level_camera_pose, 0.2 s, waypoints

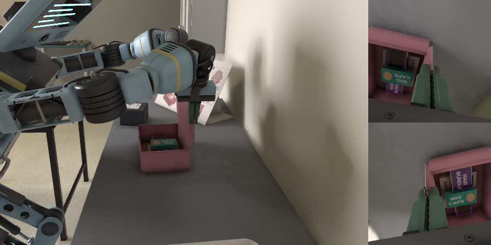R 34 347 952, -4 98 18, -98 -1 -18, 2. L -19 346 1258, 3 98 -18, 98 0 18, 2. Base. Camera 538, 1 35 94, 100 -2 0
R509587488496598518402499482002 L495586565503598482598500518002 B500500500

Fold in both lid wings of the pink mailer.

R508587488497598519401499487000 L495586564504598482597500522000
